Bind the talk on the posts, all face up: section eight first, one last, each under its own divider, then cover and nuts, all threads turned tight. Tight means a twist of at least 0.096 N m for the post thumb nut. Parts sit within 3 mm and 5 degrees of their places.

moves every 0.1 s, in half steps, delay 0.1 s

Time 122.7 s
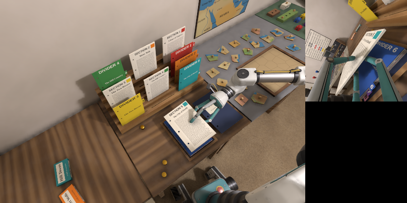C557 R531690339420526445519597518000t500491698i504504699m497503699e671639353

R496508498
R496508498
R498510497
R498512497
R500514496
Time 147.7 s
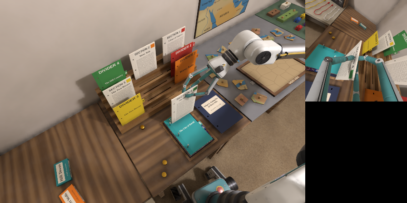C557 R523656357426562474459490591005t500488698i505504700m493504700e666616362

R513562502478500543500
R515580505475502552500m500500499
R516588507472502555500i499499500
R513590506473502557500
R510582506474502554500
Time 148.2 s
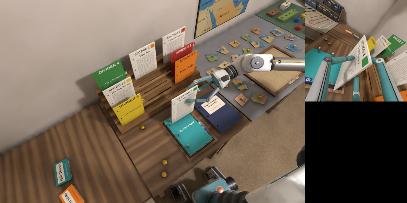C557 R525668358411531466462493592006t500488698i506505699m493504699e674629354

R508564502479502547500
R507544500483502535500t500495502i498497500m501499501
R503524498491502521500i496497500m502498501
Rm503498500
Rt500501500i499499499m502499499
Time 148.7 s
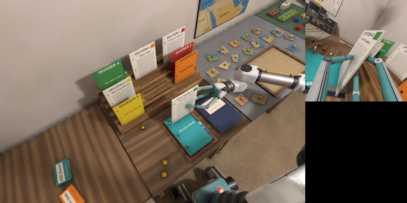C557 R526678359406501465465496594007t500483699i504502700m493503700e672651344

Rt500511497i487492494m514493494
Rt500502500i498499500m503499500
Rt500502499i495498498m505499498
Rt500512495i482491491m517491492
Rt500523491i470484483m529484484
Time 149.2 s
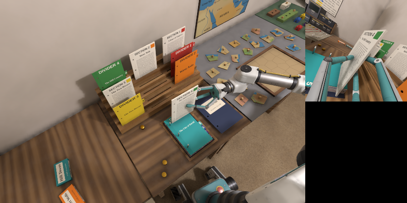C557 R526678359406501465465495594003t500486699i504501700m495502699e672652344

Rt500525490i467482480m533483481
hold
hold
R501498497499500498500
R501490495493500495500e507500496
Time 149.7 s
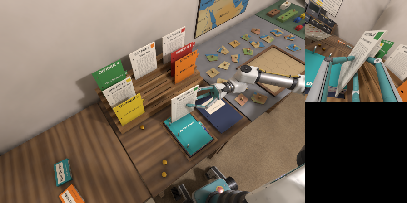C557 R526678359406501465465495594000t500489697i503501699m496501699e672652344

R504484491484500488500e512496493
R509488483465500476500e519492489
R513500474447502464500
R517510469433502453500
R518514467427502450500
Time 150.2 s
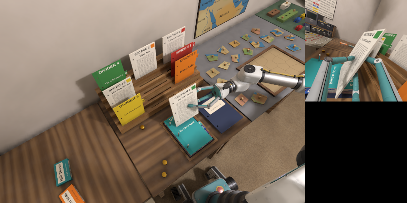C557 R527677357407506465466515593000t500489697i503501699m496501699e675651343

R519512468424502449500
R518512467424502449500
R518510467423500447500
R516510468423500447500
R516510468423500447500e492466523
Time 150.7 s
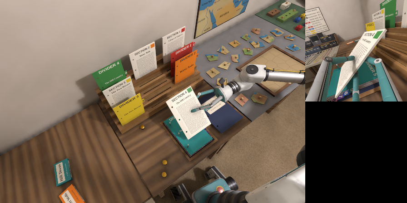C557 R532681349412520458486574566000t500489697i503502699m496501699e677640347

R513510467426500448500e489468525
R502512464432500451500e482480524
R489514460442500460500
R476520463462502474500
R474524471
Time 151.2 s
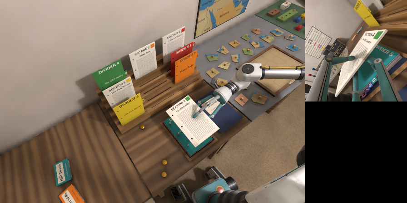C557 R533685342419525446515596522000t500489697i503502699m496501699e674635352

R480518482494500494500
R490508490499500498500
hold
hold
hold
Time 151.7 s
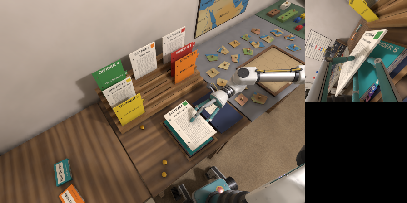C557 R531688339420526446519597517000t500489697i503502699m496501699e671638353

R499498498
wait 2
R499506498503500501500
R499514498504500500500
R501520497504500500500
R501520497504500500500
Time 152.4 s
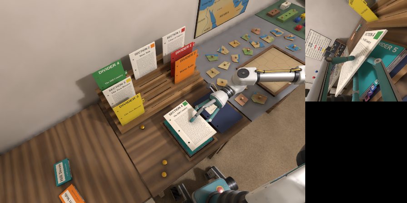C557 R531689339420526446519596518000t500489697i503502699m496501699e671638353

R499518498504500500500
R498514497
R498512497
R498510497
R498510497
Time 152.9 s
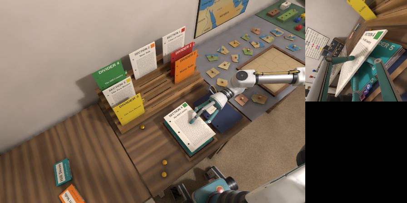C557 R531693339420528446519596521000t500489697i503502699m496501699e670639353

R496512498
R499514498
R499512498
R501508497
hold
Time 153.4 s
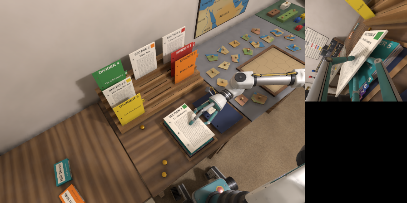C557 R530696339420528447519596521000t500489697i503502699m496501699e669641353

hold
hold
R498504497503500494500
R498510497507500489500
R495512496512500484500
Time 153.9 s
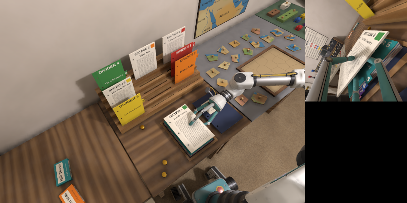C557 R531697339421529447521595521000t500490697i503502699m496502699e669641353

R496512498512502484500t500517494i475486487m525486487
R496508498509502488500t500506498i491495496m509495496
Rt500499500i501500500m499500500
R499500498t500499500i501500500m499501500
Rt500499500i501500500m499500500
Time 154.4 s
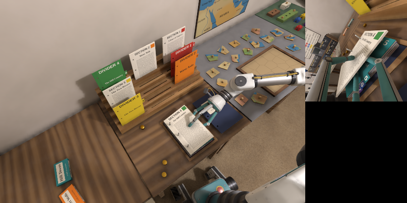C557 R530700339423539449529592527003t500488698i504503700m494503699e668638355

Rt500498500i502500500m499500500
Ri502500499
Rm499500499
Rt500501499
Rt500503500
Rt500504500
Rt500504500
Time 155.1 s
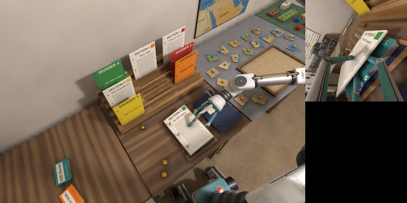C557 R530700339423539449529592527007t500488698i506505699m492504699e668637355

Ri500498500
Rt500503499
Rt500503499
R505496501501500497500t500501499i502498500m499500500
R517496509502500492500m498500500e511476503
R531494517505502485500m498499500
R542494524509504479500i501498499
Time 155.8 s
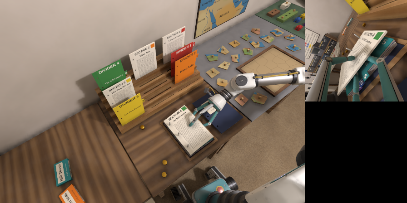C557 R532700340424541450531591527008t500489697i508505700m491505699e669636355

R549494529509504476500
R552494530508504474500
R553488532506504478500
R556474532505502485500m501499500
R544446532i499498500
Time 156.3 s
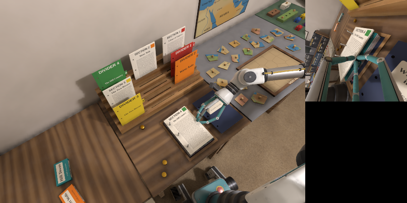C557 R541700346430554454545584531009t500489697i509505699m490505699e674627354

R520412523503498498500t500498501i502502500m497503500
R479388515515490505500t500496502i505504501m496504500
R437380507532478511500t500495502m496503500e471468530
R404380505549468520500i503503500e446472547
R380382505558462524500t500498501
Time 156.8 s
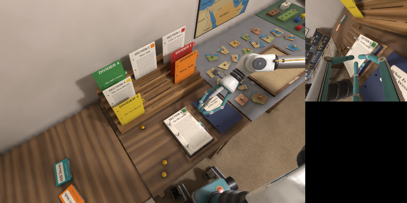C557 R542682352432559456542580543017t500486699i513507699m486508699e677620354

R373382504563458528500
R372384503565458529500t500499500m500501500
R372384503565456529500
R372384503565458529500
R367388510563460528500e385462546
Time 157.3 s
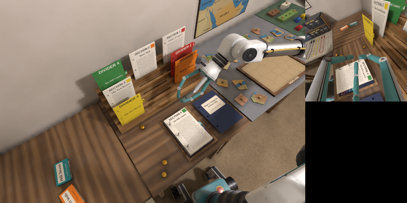C557 R516658354432564464508555583020t500484699i514508699m486508699e658615367

R364398521559462526500e380462540
R359414536551468524500e371466533
R357432548541474518500
R357446560534478515500
R358450566529482513500
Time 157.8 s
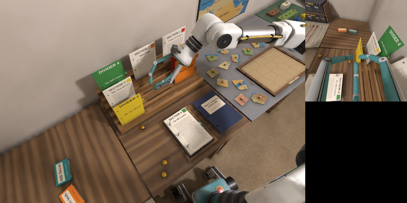C557 R487640361430565471479520596020t500484699i514508699m486508699e631608375

R359454568529484513500
R359456568529484513500e358482490
R359458568529484513500e352478480
R359458568528484512500e346474466
R376462561525486511500e359476459
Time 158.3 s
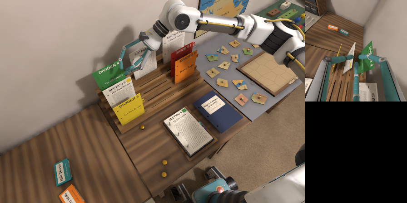C557 R457630376428564474465499594020t500484699i514508699m486508699e600604375

R402470546519490510500
R436480530513494506500
R470490515
hold
hold
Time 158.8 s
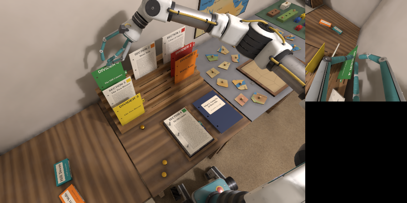C557 R440626384427563475459488590020t500484699i514508699m486508699e577600367

R499496498
hold
hold
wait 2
R498512497
R495524496
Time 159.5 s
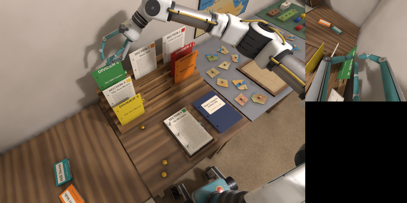C557 R440626384426563476459487590020t500484699i514508699m486508699e577600367

R494538497
R494542497
R496538498
R498530497t500502500i499499500m501499500
Rt500504500i497498500m503498500
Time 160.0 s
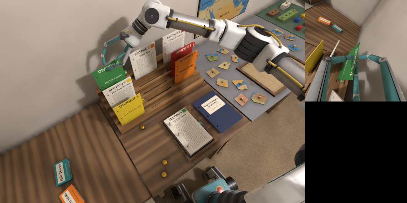C557 R439633385426563476459487590020t500484699i514508699m486508699e577604367

hold
Rt500504500i497498500m503498500
R500500496t500504500i497498500m503498500
Rt500504500i497498500m503498500
Rt500504500i497498500m503498500
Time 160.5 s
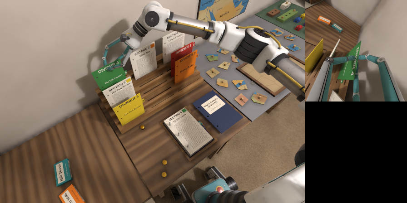C557 R439635384426563476459487590008t500491699i509505699m491505699e577605367

Rt500504500i496498500m503498500
Rt500499500m504498500
Ri496497500m504497500
Ri496497500m504497500
Rt500502499i499499499m502498499
Rt500510497i490494495m511494495
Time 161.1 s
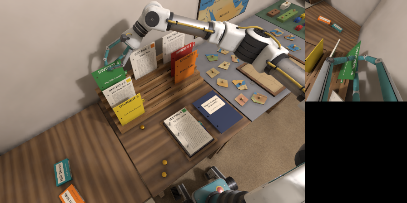C557 R439635384426563476459487590003t500490700i506503700m495503700e577605368

Rt500517494i481489490m520489490
R499494498t500521491i475485486m525485486
R499474498i476485487
R498450497i476485487
R500416496503500501500e493452492
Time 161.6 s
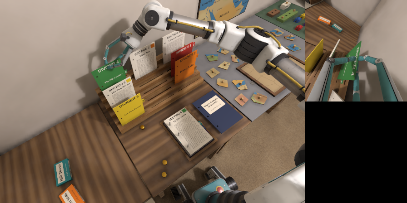C557 R439633385426563476459487590000t500494698i504503699m496503699e577605367

R502390492504500502500e493438492
R507366484507500505500e501428495
R513354474511500507500e512430497
R519346468514500508500e521430497
R527348466515500510500e530434499
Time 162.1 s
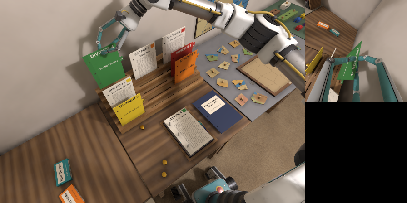C557 R440609383424562479460482590000t500494698i504503699m496503699e577593367

R555370463e559444510
R588402460
R626438462500500500500
R647468463494500497500
R657484464493500495500
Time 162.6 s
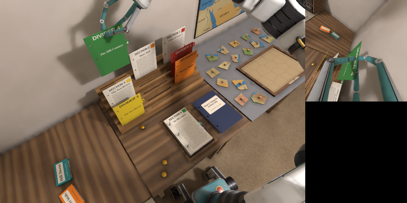C557 R456587376422560482461475589000t500494698i504503699m496503699e592582370

R659492463490498494500e643512519
R658494462491498492500
R657496460491498492500
R649512462491498492500
R637538465492498493500
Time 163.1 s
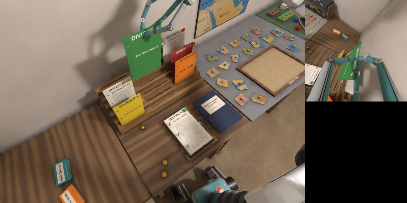C557 R490585369424562479460482590000t500494698i504503699m496503699e622584373

R606576468493498495500
R576606472e599562487
R553628476495498496500e584566486
R543634478
R540638477
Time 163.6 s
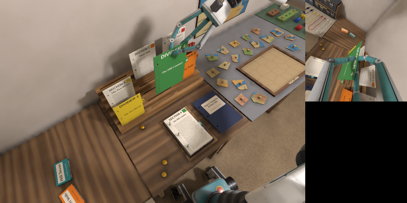C557 R510604363426563476460487591000t500494698i504503699m496503699e645594371

R540638477499500498500
R540638477498500497500
R541636479e564556470
R539632480e558550469
R535624480499500498500e554546469
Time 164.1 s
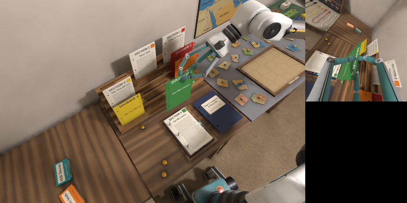C557 R518633359427564475459489591000t500494698i504503699m496503699e658608367

R526598485e539538475
R515572489e525528483
R506550494
R500538496m524485487
R498522497t500513495i483489491m517489491
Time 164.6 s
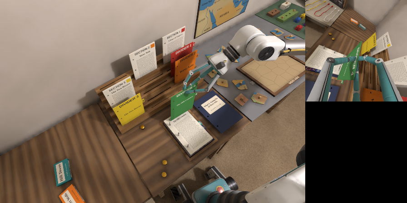C557 R523651357427564474459490591000t500494698i504503699m496503699e665615363

R498510497t500503499i495496497m505496497
Rt500497501i504501500m496501500
Rt500496502i505502501m495502501
Rt500497501m496501501
R499500498498500501500
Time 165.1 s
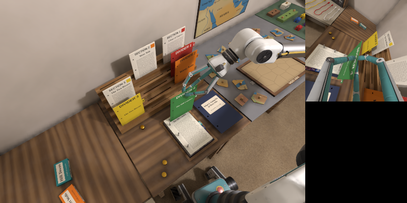C557 R523654357427564475459490591007t500490700i508505699m492505700e665616362

R501508497497498506500m499500500
R504520500492498514500t500501500
R508542502484496528500
R512562505476496542500
R514580508470494552500
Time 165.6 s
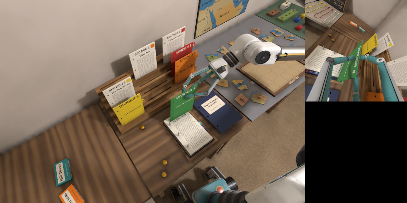C557 R523657357422555469458491591008t500490700i509505700m491505700e668620360

R514588508469496555500
R512588509469496555500
R510582506471496554500
R506564503476496546500e475624452
R505544501483498535500t500503500i497498500m503498500e474600459
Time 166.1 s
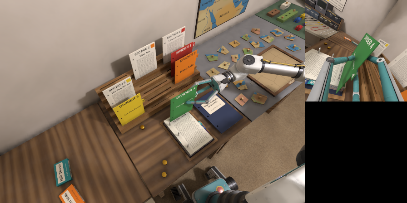C557 R525673359410514459458496590008t500490700i509505700m491505700e672641351

R502524499490498519500t500506500i495497500m505497500
R501510497m505497500
Rt500500499i495497499m500500499
Rt500509496i490493495m509493495
R499500498500500500500t500517493i482488491m518488491
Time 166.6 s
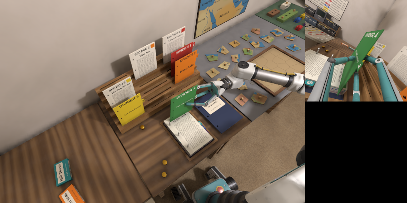C557 R526676359410501457457496590002t500492700i506504700m495504700e668654346

R499498498t500523490i476485486m526484486
Rm524485487
Rt500521491i476485487m524485487
R501490495496500498500
R502484492491500492500e510496494
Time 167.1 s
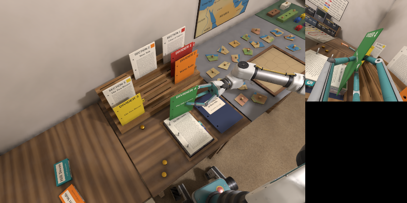C557 R526676359410500457457497590000t500494699i504504699m496503699e668654346

R507488484474502478500e519488493
R510496478457504465500e526474497
R514508473443506457500e530458504
R517512469438506453500
R516514468435506452500
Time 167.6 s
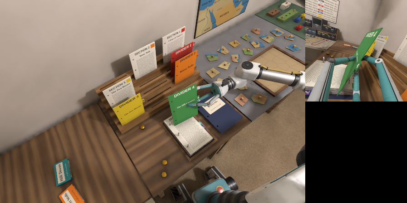C557 R528676356409508458462528588000t500494699i504504699m496503699e672650345

R516512468434506450500
R517510469434506450500
R517510469436504449500
R515508470436504449500
R515508470434506450500e503460517
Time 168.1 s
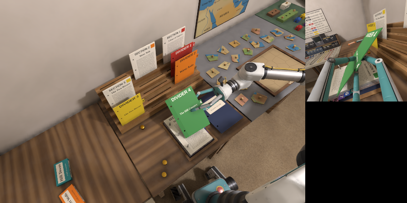C557 R532680349413519455483575564000t500494699i504504699m496503699e676640348

R515506470434506450500
R512508470437506451500
R496508465445504458500
R480512461457502465500
R472518463472502479500
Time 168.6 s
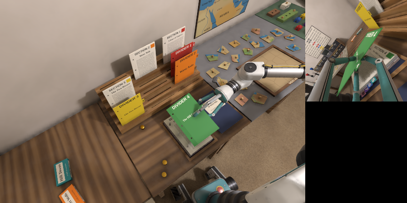C557 R534683343419526448515596526000t500494699i504504699m496503699e675634351

R475522473
R487518485
hold
R496502498
hold
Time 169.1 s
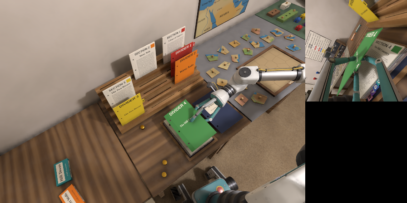C557 R531686339420527446521596517000t500494699i504504699m496503699e671636354

hold
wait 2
R499504498498500501500
R500510500497500502500
R501516502495500503500
R501518502495500503500
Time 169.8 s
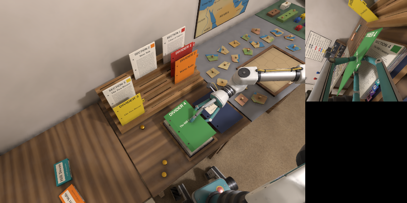C557 R531687339420526446521597516000t500494699i504504699m496503699e671637354

R500516500
R498514497
R496514498
R497514495
R498516497
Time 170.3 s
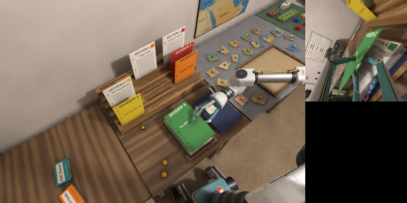C557 R531691339420524445519597514000t500494699i504504699m496503699e670639353

R499516498
R499512498
hold
hold
hold
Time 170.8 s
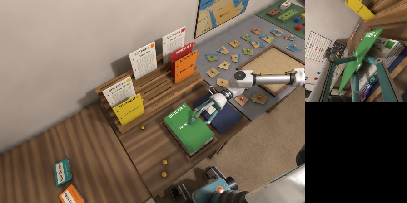C557 R531694339420524445519597514000t500494699i504504699m496504699e669641353

R498502497505500493500
R497504495509500488500
R495506496511500482500
R495506496511500482500t500515494i482489491m518488491
R496504498508502486500t500505498i494496497m506496497
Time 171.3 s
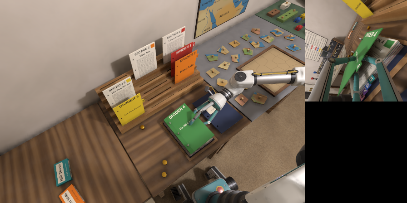C557 R530695339422531446526595518000t500494699i504504699m496504699e669639354

R498500497t500499500i501500500m499500500
Rt500499500i501500500m499500500
Rt500499500i501500500m499501500
Rt500498500i502501500m498501500
Rt500495500i505503500m495503500
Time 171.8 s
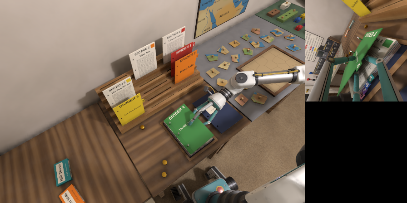C557 R530696339423536448530593520004t500491699i506505700m494505699e669636355

Rt500494500i507503500m494502500
Rt500497500i504501500
Rt500499500
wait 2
R511500503504500495500t500498500i502501500m498501500e505484501
R523502512507500489500
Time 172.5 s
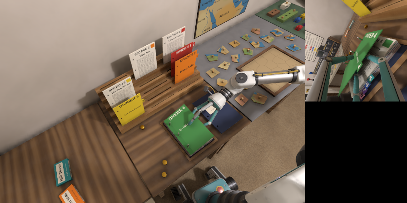C557 R530696339423536448530593520016t500486699i512508700m488508699e669636355

R537502520513500483500i502500500m498500500
R545504525516502479500
R550506526516502477500
R551504528515502478500
R552492530511500482500
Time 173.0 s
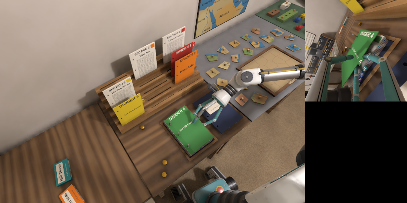C557 R537698343426547451539588526020t500484699i514508700m486508699e673629355

R551472533507500489500
R537438527506498494500
R509406520506496499500
R465388511520486507500e490464515
R425386506537476516500e463470535
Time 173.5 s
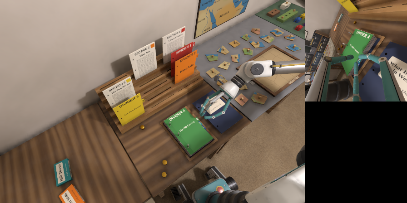C557 R547691350431557455547582533020t500484699i514508700m486508699e678622352

R394390504552466523500
R379392503559460526500
R373394504564458527500
R372394503565458529500
R374396502565458529500e398472552
